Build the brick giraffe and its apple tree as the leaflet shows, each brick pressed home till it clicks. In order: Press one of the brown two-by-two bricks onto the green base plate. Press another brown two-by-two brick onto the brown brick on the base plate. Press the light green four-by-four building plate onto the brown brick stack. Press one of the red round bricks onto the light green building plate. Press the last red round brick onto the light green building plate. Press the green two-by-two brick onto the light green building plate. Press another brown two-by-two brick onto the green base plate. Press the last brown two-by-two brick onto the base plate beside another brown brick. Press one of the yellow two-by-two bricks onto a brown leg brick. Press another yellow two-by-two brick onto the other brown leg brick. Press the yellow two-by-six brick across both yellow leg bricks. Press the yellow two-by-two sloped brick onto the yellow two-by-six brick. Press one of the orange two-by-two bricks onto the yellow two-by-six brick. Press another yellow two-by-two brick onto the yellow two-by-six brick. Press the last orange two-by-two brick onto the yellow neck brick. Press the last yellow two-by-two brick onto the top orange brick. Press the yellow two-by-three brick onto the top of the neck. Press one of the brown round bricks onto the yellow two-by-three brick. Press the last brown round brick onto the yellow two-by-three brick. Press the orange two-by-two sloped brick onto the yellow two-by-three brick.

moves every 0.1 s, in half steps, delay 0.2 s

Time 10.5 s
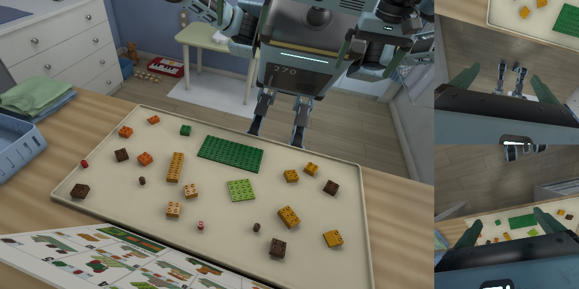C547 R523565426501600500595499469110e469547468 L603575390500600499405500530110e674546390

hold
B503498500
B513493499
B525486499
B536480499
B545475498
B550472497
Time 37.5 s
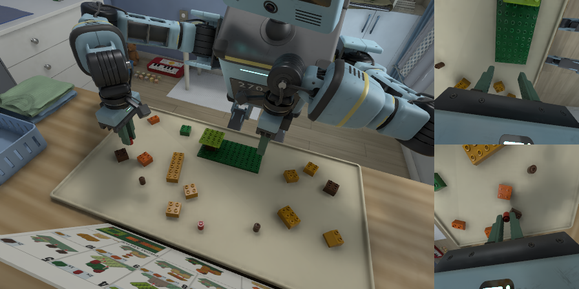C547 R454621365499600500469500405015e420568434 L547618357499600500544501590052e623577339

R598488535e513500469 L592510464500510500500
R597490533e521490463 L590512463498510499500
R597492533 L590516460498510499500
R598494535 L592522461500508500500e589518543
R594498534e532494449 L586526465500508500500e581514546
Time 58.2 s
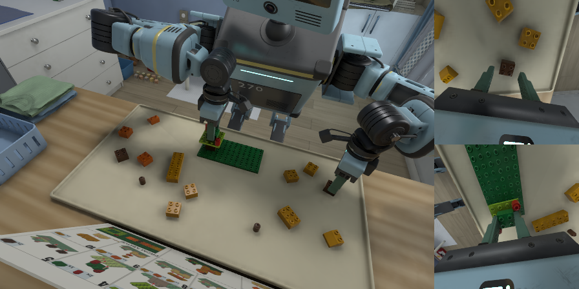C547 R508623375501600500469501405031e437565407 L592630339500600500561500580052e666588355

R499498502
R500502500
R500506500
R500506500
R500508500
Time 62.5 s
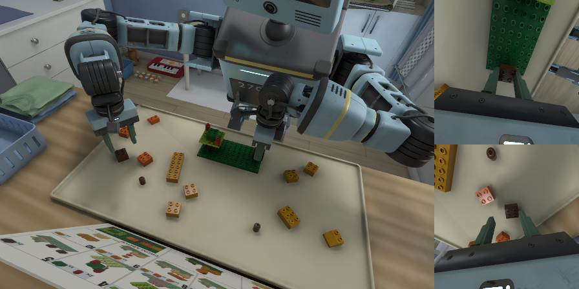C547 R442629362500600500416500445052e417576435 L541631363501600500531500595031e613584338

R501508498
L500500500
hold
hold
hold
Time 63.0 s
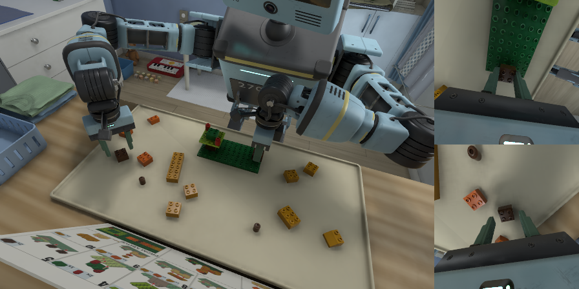C547 R441631361500600500414500450052e417577435 L541632363500600500531500595031e613584338

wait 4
L501504498
L503508500
L500508500
L497508500
L497506500
L499506502
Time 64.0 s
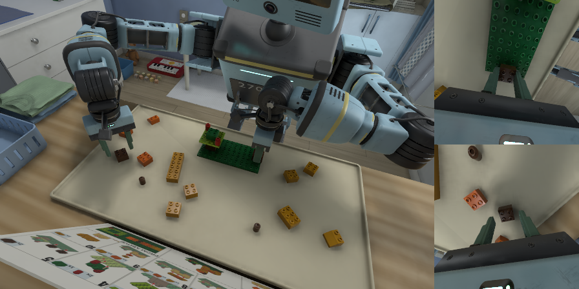C547 R441631361500600500414500450052e417577435 L541633363500600500531500595031e613585338

L500508500
L500510500
L500514500
L500518500500500500500
hold
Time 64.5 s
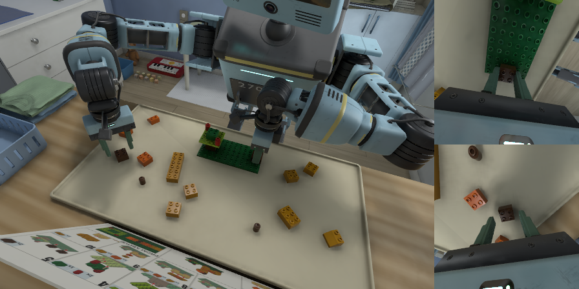C547 R441631362500600500414500450052e417576435 L541634363500600499531501595031e613586338

hold
R500510500500500500494 L500506500
R500520500 L500500500500500500512
R500524500498498499500
R500520500498498499494
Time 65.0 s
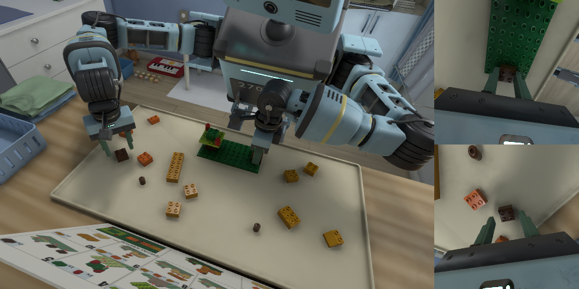C547 R441633362500600500414500450046e417577435 L541635363500600499531501595033e613586338

R500514500
R500508500
hold
hold
R500500500500500500460
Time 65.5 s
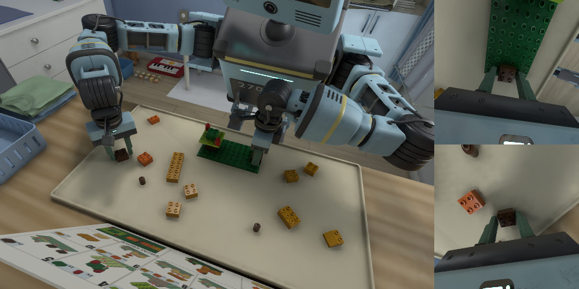C547 R441637362501600500414501449040e416579436 L541635363500600499531501595043e613586338

hold
hold
hold
R501498498 L500496500
R501492498 L502480501
R503482500 L507464501e506472502
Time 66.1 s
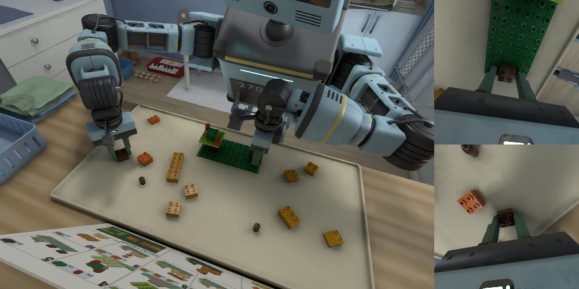C547 R441637362501600500414501449031e417579436 L541635363500600499531501595043e613586338

R516468503499496502500 L531464494500506500500
R535456505499490502500 L559472489500512500509
R559448504502486501500 L575484484500516500500
R576444506503482500500 L580492485500518500500
R585448508500482500500e519468471 L578498487501520498500
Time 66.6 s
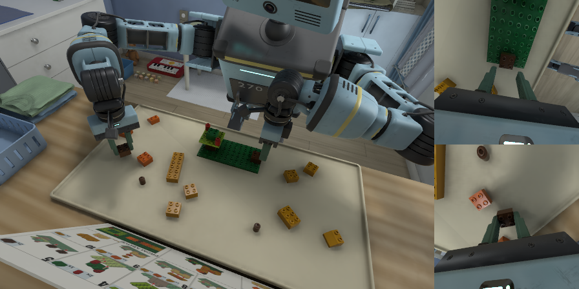C547 R446629362500600499417500445031e418575434 L550627362499600499537501593052e625582339

R589452509500482500500e523462469 L577502486501520498500
R593458510500480500500 L577506486500520500500
R597462508500480500500 L577508486500520500500e585510532
R599466509501482498500 L568510486501520498500e574506533
R599470509501482498500 L555512491501518498500
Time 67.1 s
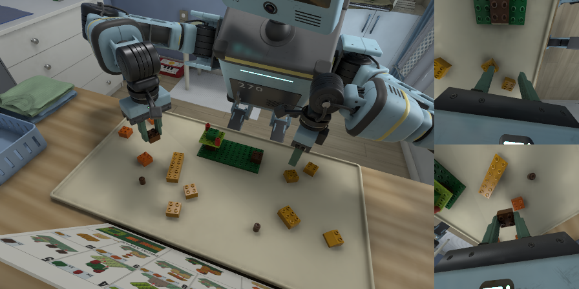C547 R471615364500600499428499430031e424566424 L572627358499600500554501584052e649585345

R600476508500482500500 L531514494500514500500
R600484508500482500500 L511514496500508500500
R603492507500482500500e556474448
R602504509500482500500e559480448 L500502500
R599520509500480500500e560492446
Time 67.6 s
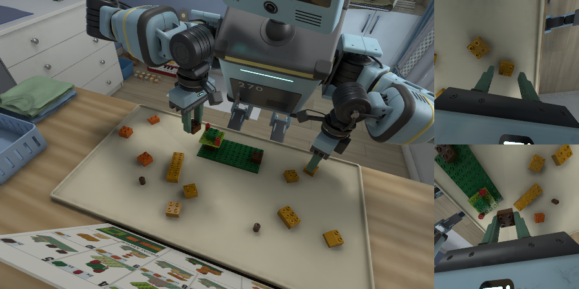C547 R499609367500600500441500419031e437558410 L582631356500600500564500577052e657587349

R590538507500480500500e560504446
R574562504500482500500e549516453
R557578503501482498500
R533574504501482498500
R514562501498482499500
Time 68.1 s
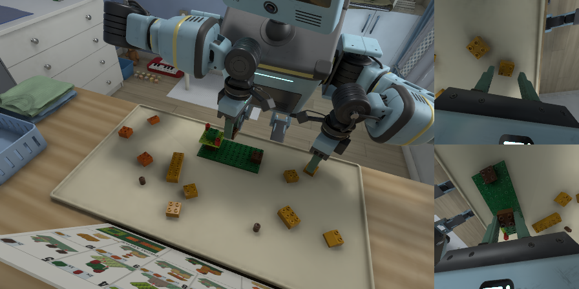C547 R523619369499600500457500410031e452561396 L582631356500600500564500577052e657587349

R504542501498486499500
R500524500500490500500
R500510500
R500504500
hold
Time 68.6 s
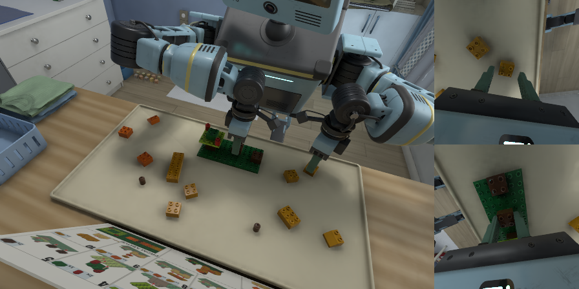C547 R526632369500600500469500405031e453567393 L582631356500600500564500577052e657587349

hold
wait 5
R500506500501500498500
R501510498500500497500
R500510500
R499506502
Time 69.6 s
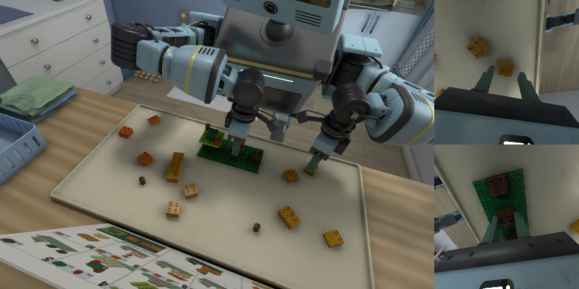C547 R526633369501600500469500405031e453568393 L582631356500600500564500577052e657587349

R499506502
R499506502
R500508500
R500510500
R500514500
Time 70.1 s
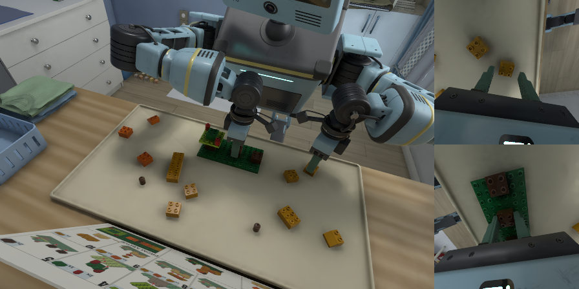C547 R526634369501600500469500405031e452569393 L582631356500600500564500577052e657587349

R500516500
R500514500
hold
hold
R500506500 L498514499500500500494
R500502500500500500512 L498528499
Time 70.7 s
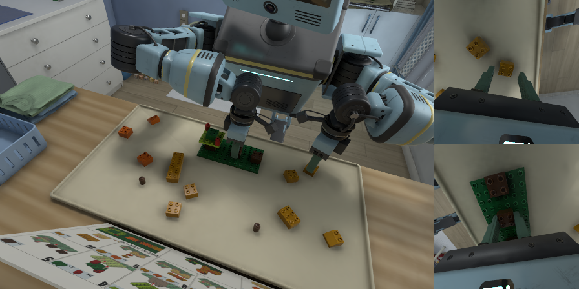C547 R526635369501600500469500405031e452569393 L582631356500600500564500577052e657587349

R500500500 L498528499
L500522500499502502494
L499514502
L500508500
hold
